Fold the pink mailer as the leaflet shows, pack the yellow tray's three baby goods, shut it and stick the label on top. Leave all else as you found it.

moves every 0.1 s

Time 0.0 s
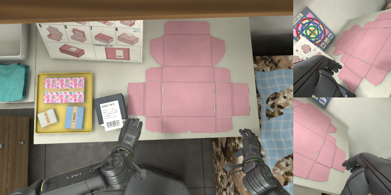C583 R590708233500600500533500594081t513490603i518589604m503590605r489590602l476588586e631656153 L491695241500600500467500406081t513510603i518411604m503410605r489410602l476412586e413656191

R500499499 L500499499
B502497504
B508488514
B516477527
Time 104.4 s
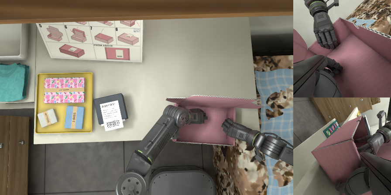C583 R593738249505590543401499512007t511533604i517552604m503554605r489553602l477555591e666662191 L552739256502600501400502501079t514507604i518415605m504415605r489415603l477417588e489669202

Rt502507497 Lt502491502m499505502
R499500500t501507497
L498505498t502493502i500499500m499503502r500498499l499497499
Rt501509497i500498499m500499499r500499500 L498489499499499501500t502495502i500497500m499501502r500496499l499496498
L497470500500498501500t502496501
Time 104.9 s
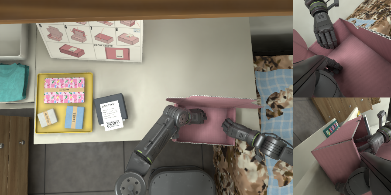C583 R593738249505590543401499512007t511533603i517552604m503553604r489553602l477555591e667662191 L552739255502600500400502501077t514504605i518413605m503415606r489413602l476414587e489669202

Rm500499500 L496452499500498500500t501499500m500499500e481469503
Rt500508497r500497499 L493444497t498505499m501497499
L486447494500501500500t498506499
L478454492499503500500t498506499m500498499
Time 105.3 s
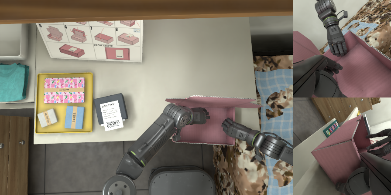C583 R593738250505590543401499512007t510534603i518552604m503553605r489553602l477555591e667662191 L550721255502600501400502499080t514506605i518414605m503413606r489411602l476413586e481657202

Rr501497499 L465470490499504499500
L456489488499505498500e469496484
L458512489500505498500
L467527491500504499500
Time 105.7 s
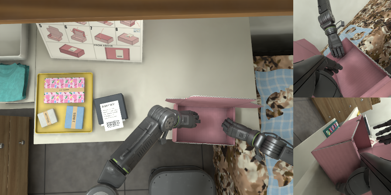C583 R593738250505590543401499512007t510534603i518552604m503553605r490553602l477555591e667662191 L538715252503600500400503504081t513509604i518414605m503413605r489411602l476413586e470655197

Rt500508498 L481524495
L492513497
Rr500498499
L500501499
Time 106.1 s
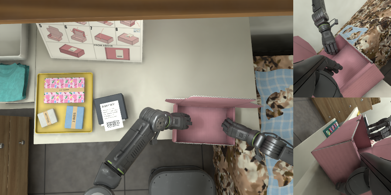C583 R593738249505590543401499512007t510534604i518552604m503553605r490553602l477555591e667662191 L532722250504600500400504507081t513509604i518414605m503413605r489411602l476413586e468658195

Rt499508497i500497500m500498500 L500500499
Rt500511495i500495499m500497499 L500501499t500494501i500502500m500502500r500504500l500502501
Rt502521490i500490497m500495498r500496499 L500505499t500488501i500507500m500508500r500510500l501506503
Rt503527486i499487495m500493497r500495498l500499500 L500511499t500485501i500510500m500512500r500513500l501507504
Rt503527486i499487495 L500515499t500488500m500512500r500513500
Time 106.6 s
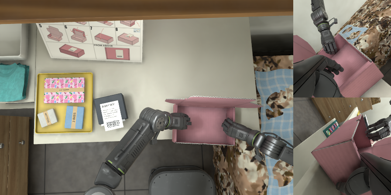C583 R593738249505590543401499512005t510535603i518551604m503553605r489553602l477555591e667662191 L532724250503600500400503507065t513498605i518422606m503420605r489421602l477418589e469659195

Rt503527485i499486495m501492497 L500517499t500489500i500508499m500512500r500513500l500506502
L500517499t500487500i500511500m500512500r500513500l500509502
Rt504526486i500487495m501493497 L500517499t500486500i500512500m500512500r500512500l499512501
Rt503525487 L500517499t500489500i500512500m500512500r500512500l499510500
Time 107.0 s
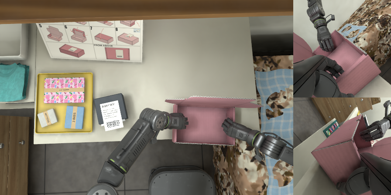C583 R593738249505590543401499512004t510535603i518551605m504552604r489553602l477555591e667662191 L532730250503600500400503507036t513483605i518434606m503435605r489437602l477430593e470663195

L500517499t500490500i500512500m500512500r500512500e508507503
Rt503524488i499489496m500494498 L500517499t500490500i500513500m500513500r500511500l500507499
Rt502523489r501496499 L500516498t500499500i500506500m500503500r500504500l500510500
Ri499490496 L500510499500500500500t501490497i499506498m500503498r500504500l500512500
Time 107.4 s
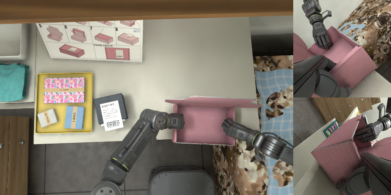C583 R593738249505590543401499512004t510535604i518551605m504552605r489553602l477554591e667662191 L532736250504600500400504507012t513473605i518448606m503448606r489449602l477441592e472665196

Rt502522489 L500504499t502479492i499511496m500506497
Rm500495497 Lt503470486i499516494m501510497r500505500l500506500
Rt502521490l501500500 Lt503473486i499515494m501509497r501505498l500504500
Ri499491496 Lr501506498
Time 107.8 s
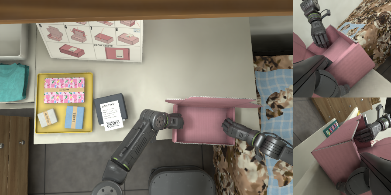C583 R593738249505590543401499512005t510535604i518551604m504552604r490553602l477555591e667662191 L532737250504600500400504507004t513467603i516451604m504451605r489451602l476451592e473666196

Rt502522489i499490496 Li500514494r501506498l501503499
Rt502523488i499489496m500494498 Lr501505498l501503499
R501500500t503525487i499488496m500493498l499500500 L501500499t503476487i501513495m500507497
R505500503t503526486i499487495 L506500501500499500500t503477488i500512495
R511500507501498500500m500493497r500495498l500499500 L512500503500498500500t502479490i500511496m500506498r500504498
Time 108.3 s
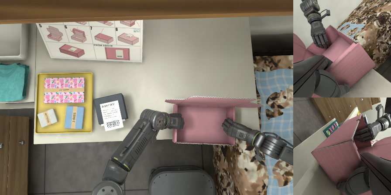C583 R593738250505590543401499512004t510535603i517551604m504553605r490553602l477555591e667662191 L532737250503600500400503507004t514467603i518451604m504451605r490451602l477451592e473666196

R517500511500497500500t503525487 L518500506500497500500t502480491i499510496
R522500515501497500500t503524488i500488496e498486506 L522500507500496500500m500505498r500503499
R525500518501497500500e503499497 L525500508500495500500t501481492i499508497l500501500
R526500518501496500500e504513493 L526500509501495500500t501482492m500504498
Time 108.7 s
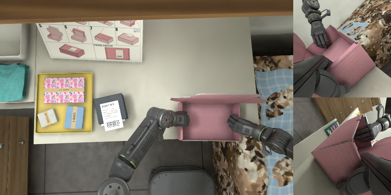C583 R600738255503590543400500508004t509535603i517551605m503552604r489553602l477554591e667657192 L539737253503600499400503503004t513468604i517451604m503451605r489452602l477452592e478667198

R526500517500496500500t502523489i500489496m500494498r501496499 L526500509501496500500
R525500516501496501500 L525500508500496500500t501482493i500507497
R522500514501497501500t502521490i500490496 L522499507500496500500t502481492i500508497
R518500511501497500500 L518499506
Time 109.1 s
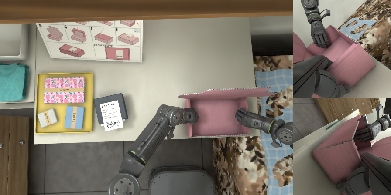C583 R609738261500590543400499503004t509535604i517551605m503552605r490553602l477554591e668663189 L548737256503600500400503498005t513468604i517451604m503451605r489452602l476452592e485668201

R511500507t502520490m501495497 L511500503t502480491
Rt502520491 L505500501
hold
Rt502522489i500489496m500494498
Rt503524488
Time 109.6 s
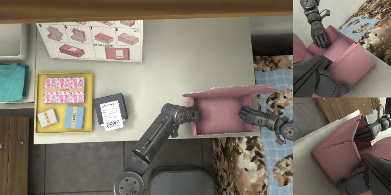C583 R612738263500590543400499502005t509535604i517551604m504552604r490553602l477554591e668664189 L551737258503600500400503497004t513468603i518451604m503451605r489451602l476452592e488668202

Lt502480491i499509497m500506498l501501499 B500501500
L500500499500499500500 B502507500
B506520500
Rt502523489r500496499 L497500500 B511534500
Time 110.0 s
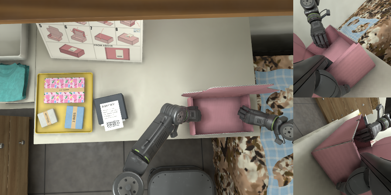C583 R610738264500590544400499502004t509535604i517551604m504552604r490553602l477554591e665664189 L549737258502600500400502497004t513468603i517451605m503451605r489451602l477451592e485668203

Lt501481492m501505497 B515546500
B517554500
Lt501483493i500508497l500501500 B518558500
Rt502522489i500490496 B518557500
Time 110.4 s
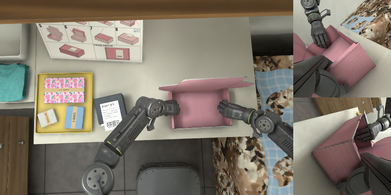C583 R589738269501590543400500502004t509535604i517551604m503552604r490553602l477554591e642664196 L528737264503600500400503497004t513468603i517451605m503451604r489451602l477451592e462668209

Lt502481492 B517551500
B514543500
R502500499 B510532500
B506519500
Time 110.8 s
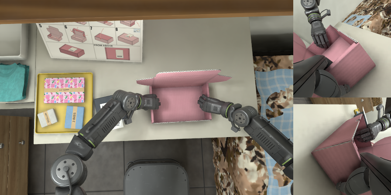C583 R567738276501590543400500502004t509535604i518551604m504552604r490553602l477554591e624664201 L506737270504600500400504497004t513468603i517451605m504451604r489451602l477451592e443668215

Li500509496m500506497
hold
hold
Lt502479490i499510496r501504498
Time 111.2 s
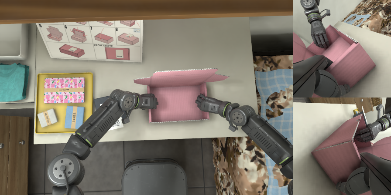C583 R566738276500590544400499502004t509535604i518551604m503552604r490553602l477554591e622664201 L505737271503600500400503497004t513468604i518451604m503451604r489451602l477451592e442668215

Lm500507497
Lt502478490
Li500511496
Lm501507497
hold
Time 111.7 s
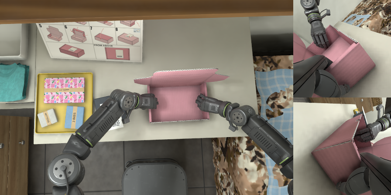C583 R566738276500590544400499502004t509535604i518551604m503552604r490553602l477554591e622664201 L505737271503600500400503497004t514467603i518451605m503451604r490451602l477451592e442668215

hold
R499497499500500500500t501513495i499494498m500497499r500498499 L499497499500500500500t501488495i499506498m500504498r500502499l500501500
R499495499t500501500i500499500m500499500r500499500 L499495499t500499500i500501500m500501500r500501500l500501500
R499494499t500499500i500501500m500501500r500501500l500501500 L499494499t500501500i500499500m500499500r500499500l500499500
R500492499499500500500t500499500i500501500m500502500r500502500l500502500 L499490498t500501500i500498500m500498500r500498500l500498500
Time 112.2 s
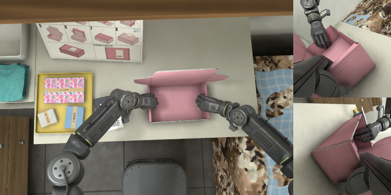C583 R566737276500590543400500502007t509533604i518552605m503553605r490554602l477554591e622663201 L505737271503600500400503497006t514469604i518450605m503450605r490451602l477451592e441667215

R499487498493499501500t500499500i500502500m500502500r500503500l500503500 L496473497500499498500t500501500i500498500m500498500r500497500
R498483497485498502500t500498500i500502500m500503500r500503500l500503500 L493454496500499497500t500502500i500498500m500497500r500497500l500497500
R497480496480497503500t501488500i500509500m500507500r500507500l500508500 L492441494500496499500t500509500i500492500m500493500r500492500l499490500e474466499
R498479496478497503500t502482500i500516500m500510500r500512500l500513500 L493440493500494501500t499515500i500487500m500487500r500492500l499486500e476462498
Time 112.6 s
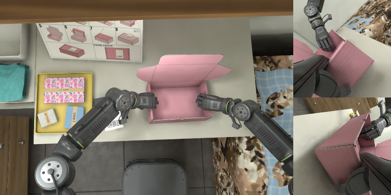C583 R565732275498595530400498500016t510530604i518557605m503558605r490558602l477559591e621662204 L503723270505600500400505495014t514472604i518445605m503446605r490446602l476445592e434660215

R499476496478497503500t502479500i500523499m500517500r500512500l500514501 L495457494500494502500t499519500i499482500m500487500r500488500l501479498e485472499
R498472495479498502500t502481500i500518500m500517500r500515500l499515499 L498478496t499519500i499483500m500485500r500485500l500482498e494487499
R499459494483501501500i500507500m500511500r500509500l500508499 Li500490500m500489500l501490499e501498501
R501451493489505499500t501493500i500498500m500503500r500504499l500502499 Lt500507500i500496500r500491500
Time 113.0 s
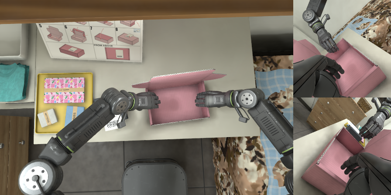C583 R565723273495600505400495499059t512507604i518579605m503577605r489575603l477577591e617657208 L502713269503600500401503490054t512494604i518426605m503428605r490429602l476423591e430653214

R502461494494505498500i500496500m500498500 Lr500495500
R502479495i500497500m500498500
R500493498l500499501
hold
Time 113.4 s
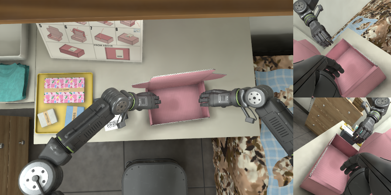C583 R566713271497600500400497503059t512504604i518575605m503575605r489575602l477576591e619652207 L502712269503600500401503490058t512496604i518425605m503426605r490425602l477423591e430653214

hold
R508500497500508500500l500501500 L477499496500502500500t500502500i500498500m500498500r500498500l500498499
R517499495500515499500 L455499492500503500500t500508500i500493500m500492500r500493500l500494497e472500484
R524498493500521499500 L439499489500504501500t500512499i500488499m500487500r500488500l500491496e464501478
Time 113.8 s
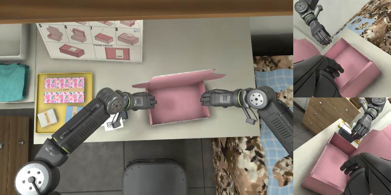C583 R568713271497600500401497511059t512504604i518575605m503575605r489575602l477577591e622652205 L495713268503600500400503492064t512499604i518422605m503423605r490422603l477423591e426653212

R524498493500522499500 L436499488500504501500t500515497i500486497m500484498r500485498l499486492e466499478
R525498494500522499500e519491480 L436500489500504501500l499490494e469500477
R525499495500522499500 L436500490500504501500m500495499l499493496e471500476
R525499495500522499500 L436500490500504501500l499495497e475500478
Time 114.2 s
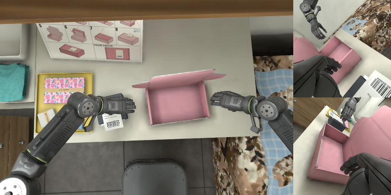C583 R577712269498600500407498538059t512504604i518575605m503575605r489575602l477577591e629649197 L473712264502600501400502497081t512513602i518409603m503408603r489408601l477412586e413653203

R525499494500522500500 L436501489499504501500i500499500l499497498e478498479
R525498494500522500500 L436500489499504501500
R525499494500522499500 L436500489500504501500
R525499494500522499500 L436500490500504501500
